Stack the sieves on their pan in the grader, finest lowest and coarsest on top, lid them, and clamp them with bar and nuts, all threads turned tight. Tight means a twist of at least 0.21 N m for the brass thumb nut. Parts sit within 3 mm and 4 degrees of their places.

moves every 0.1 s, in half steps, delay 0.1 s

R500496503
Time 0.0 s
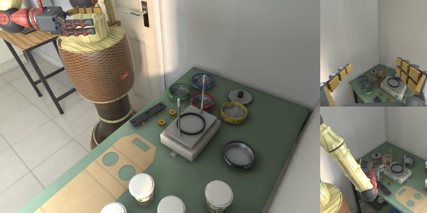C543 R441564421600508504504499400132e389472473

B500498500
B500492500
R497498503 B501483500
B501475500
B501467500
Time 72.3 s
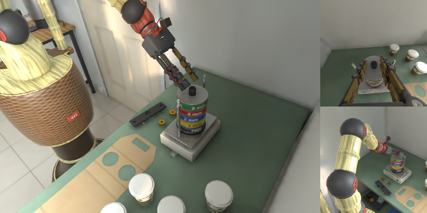C543 R509600385559562448434499424043e390485431

R451512537501466511500
R455530532501466514500
R459538528501466517500
R462540525502466518500
R463540523503466521500
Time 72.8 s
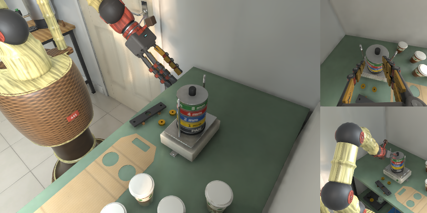C543 R499605393564568466458494409056e380484431

R466538520503468521500
R470538519503468521500
R471540517501470523500
R471538517501470523500
R471538517500470524500
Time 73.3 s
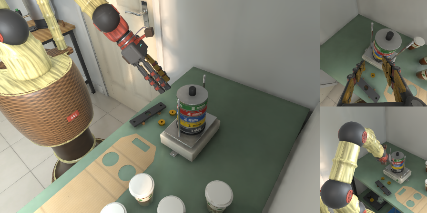C543 R490617399556582486491490401056e385482427

R471538514500468524500
R473538516500470524500
R474536514498470523500
R474536514497470524500
R473536516497472524500
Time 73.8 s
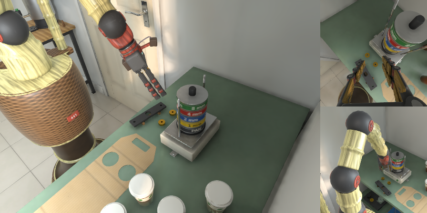C543 R484628403539592499521490403056e399479422

R473536516497472524500
R474536514494472524500
R472536513494472524500
R474538514494472524500
R474536514496474523500
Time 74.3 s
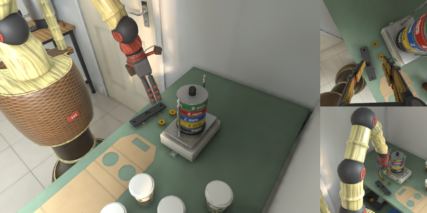C543 R478638407517599502547494412056e411483421

R474534514494476522500
R477528511495480517500
R484522509496486513500
R490510505
R494502500500498503500
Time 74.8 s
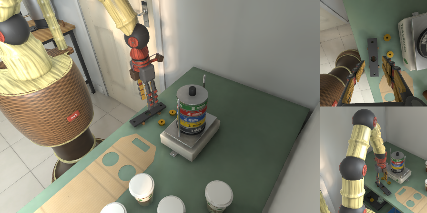C543 R473646411501600500562499421056e418488422

hold
hold
hold
hold
R499498501
R499498501
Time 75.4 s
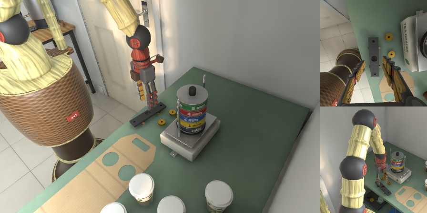C543 R473647411500600500563500422056e419488422

hold
hold
R497516497
R494536495
R493552493
R495554493
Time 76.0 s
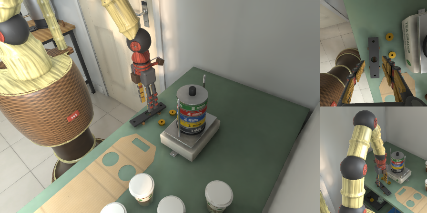C543 R473653410499600500562501422056e423493421

R493546496
R496532499
R497514500
hold
R497496500
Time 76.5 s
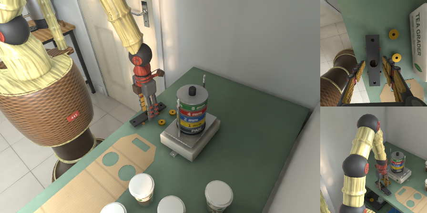C543 R472662410499600500562501422056e428498420

hold
hold
hold
R496496499500498500471
hold
hold
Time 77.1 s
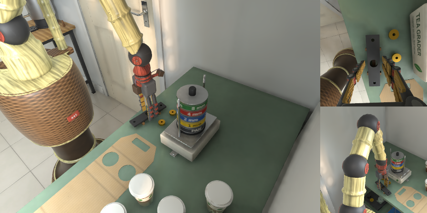C543 R472662410500600500563500423056e428498420

hold
hold
hold
hold
hold
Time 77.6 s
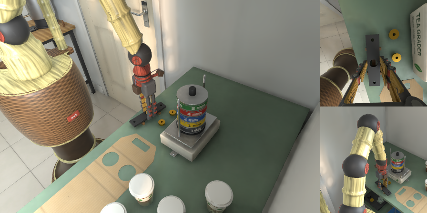C543 R472662410500600500563500422039e428498420

R497476497
R498452496
R508426488500498497500
R516410479
R525400472500496500500
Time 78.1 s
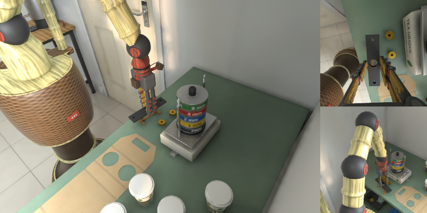C543 R474649407501600500564499423039e420490420

R529398467500494503500
R531398466500494503500
R532398464500494500500
R536400463500494500500
R540402461500494500500
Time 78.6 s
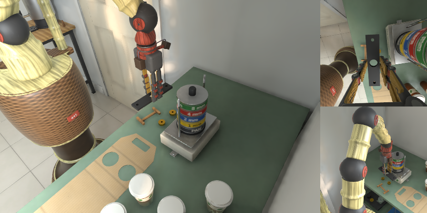C543 R482623398500600500568500427039e409480420

R544408459500494500500
R551414457500494500500
R561422455500494500500
R568428454500494500500
R575440452499494499500
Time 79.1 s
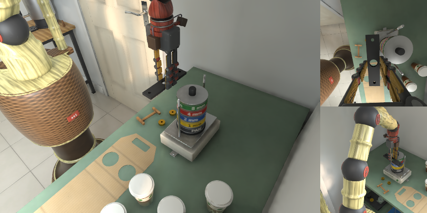C543 R495603388500600501571500430039e409479417

R581452452499494499500
R581474454499494499500
R577492459
R561510468500498497500
R541514481500498497500
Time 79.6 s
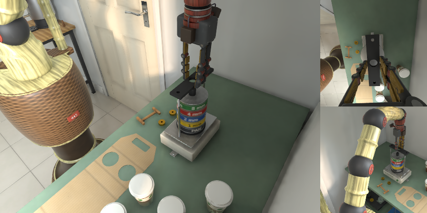C543 R517596376499600500575500433039e422489411

R519508490
hold
R496496502
hold
hold
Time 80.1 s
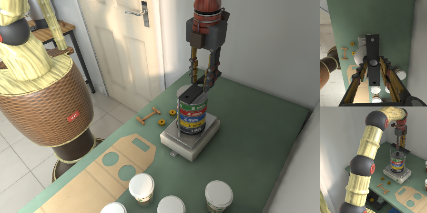C543 R521598375501600500575499434039e426494409

hold
R497498497
hold
hold
hold
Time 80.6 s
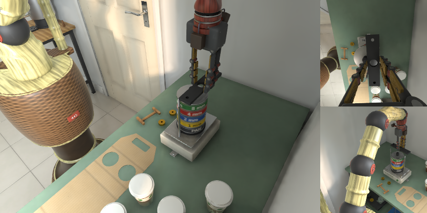C543 R521598374500600500575500434039e427494409

R484498512500498500500
R472500523
R467500525500498500500
R473500519
R482502511
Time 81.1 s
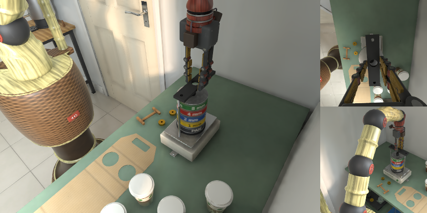C543 R516599378501600500576499435039e424491411

R492504506
hold
hold
hold
hold
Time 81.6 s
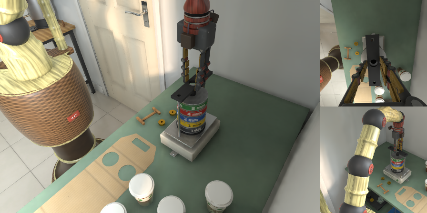C543 R515600380500600500576500435039e423490412

hold
hold
R496494499
hold
hold
hold
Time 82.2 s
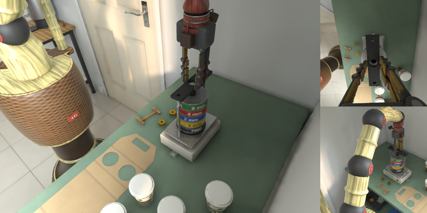C543 R515600380500600500576500435039e422490412

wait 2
R497498500
R497502500
R496506499
R496508499
R494508500
R496508502
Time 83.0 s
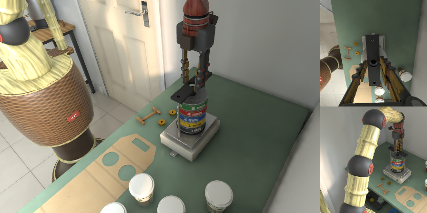C543 R515602379500600500576500435039e423490412

R497506500
R497506500
R496506499
R496508499
R497508500
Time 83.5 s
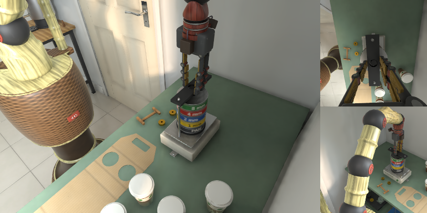C543 R515605380500600500576500435039e424491411

R497508500
R497506500
R496506499
R496506499
R497508500
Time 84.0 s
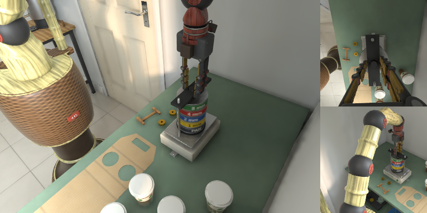C543 R515608380500600500576500435039e425492411

R497508500
R497506500
R497508500
R497496500
hold
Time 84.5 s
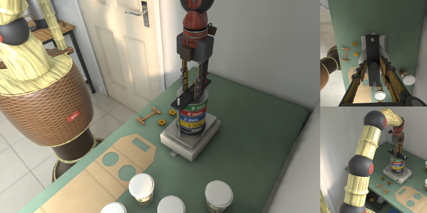C543 R515609380500600500576500435039e426493411

hold
hold
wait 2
R496496499500500500513
hold
hold
